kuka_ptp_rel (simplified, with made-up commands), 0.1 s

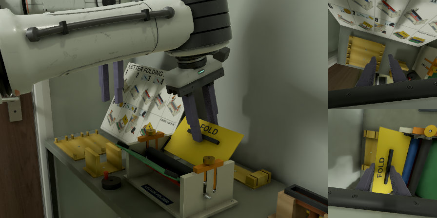R joints 99 21 -100 67 -93 79 -31, 633 -149 869, 25 -6 -97, -94 20 -26, 41. L joints 102 16 -100 51 103 -92 -134, 608 157 903, 0 0 -100, 21 -98 0, 35. Torso joints 263. Base. Camera -12 -613 1140, 71 65 -27, 68 -74 0

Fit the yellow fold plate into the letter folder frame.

R: PTP_REL {A1 -0.02, A2 0.15, A3 -0.03, A4 0.45, A5 -0.08, A6 -0.04, A7 0.31}
R: GRIP(32.4)
